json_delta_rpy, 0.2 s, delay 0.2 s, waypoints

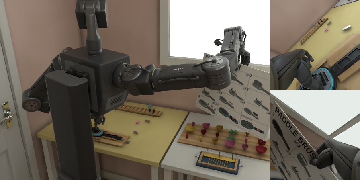R 558 -403 1282, 0 0 -100, 100 0 0, 0, tips 12 30 105, 16 42 105, 4 41 103, -11 38 102, -23 41 92. L 258 270 848, -1 -1 -100, -94 -33 1, 28, tips 13 -12 90, 13 -68 91, 5 -36 62, -8 -34 56, -18 -33 50. Base. Camera -708 -958 1758, 66 64 -40, 68 -73 -4

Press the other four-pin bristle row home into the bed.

{"right": {"position": {"x": -0.5, "y": 0.3, "z": 1.4}, "rotation": {"roll": 0.1, "pitch": 0.4, "yaw": 0.0}, "thumb": {"thumb_x": -0.1, "thumb_y": 15.1, "thumb_z": -6.1}, "index": {"index_x": 0.2, "index_y": -9.7, "index_z": -3.6}, "middle": {"middle_x": 0.1, "middle_y": -1.4, "middle_z": -0.7}, "ring": {"ring_x": 0.6, "ring_y": -2.4, "ring_z": -1.0}, "little": {"little_x": 0.1, "little_y": -0.1, "little_z": 0.0}}, "left": {"position": {"x": -0.4, "y": 1.0, "z": 6.8}, "rotation": {"roll": 0.2, "pitch": -0.7, "yaw": 0.1}, "grip": 0.35, "thumb": {"thumb_x": 0.6, "thumb_y": 1.0, "thumb_z": 0.4}, "index": {"index_x": 0.0, "index_y": 0.0, "index_z": -0.1}, "middle": {"middle_x": -0.2, "middle_y": 0.1, "middle_z": 0.5}, "ring": {"ring_x": -0.1, "ring_y": 0.1, "ring_z": 0.4}, "little": {"little_x": 0.0, "little_y": 0.0, "little_z": 0.5}}, "base": {"forward": 0.1, "left": -0.3, "turn_left": 0.0}}
